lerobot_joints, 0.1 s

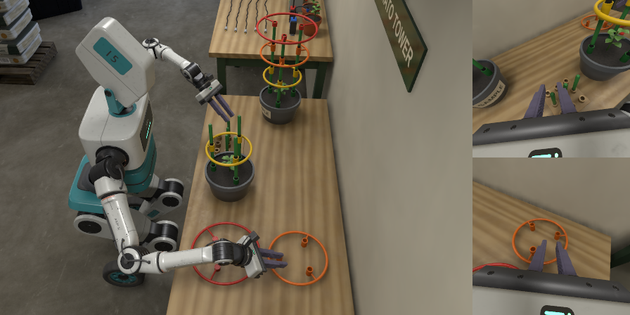R joints 36 57 -15 80 -105 59 -19, 647 -453 113, 74 25 -62, 30 -95 -2, 25. L joints 73 88 -69 137 -103 49 22, 452 240 159, 62 -39 -69, -53 -85 0, 30. Torso joints 116. Base. Camera 507 -1111 1333, -1 68 -73, 100 1 -1
{"right_j1.pos": 36.0, "right_j2.pos": 57.3, "right_j3.pos": -15.4, "right_j4.pos": 80.2, "right_j5.pos": -104.6, "right_j6.pos": 59.1, "right_j7.pos": -19.5, "right_grip.pos": 19, "left_j1.pos": 73.1, "left_j2.pos": 88.4, "left_j3.pos": -69.0, "left_j4.pos": 136.6, "left_j5.pos": -102.9, "left_j6.pos": 48.6, "left_j7.pos": 21.6, "left_grip.pos": 23, "t1.pos": 115.7, "forward.pos": 0.0, "left.pos": 0.0, "turn_left.pos": 0.0}

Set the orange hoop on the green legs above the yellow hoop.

{"right_j1.pos": 42.6, "right_j2.pos": 51.9, "right_j3.pos": -18.7, "right_j4.pos": 67.3, "right_j5.pos": -107.3, "right_j6.pos": 56.8, "right_j7.pos": -25.5, "right_grip.pos": 19, "left_j1.pos": 73.2, "left_j2.pos": 88.2, "left_j3.pos": -69.0, "left_j4.pos": 136.5, "left_j5.pos": -102.8, "left_j6.pos": 48.8, "left_j7.pos": 21.7, "left_grip.pos": 23, "t1.pos": 115.7, "forward.pos": -0.1, "left.pos": 0.0, "turn_left.pos": 0.0}
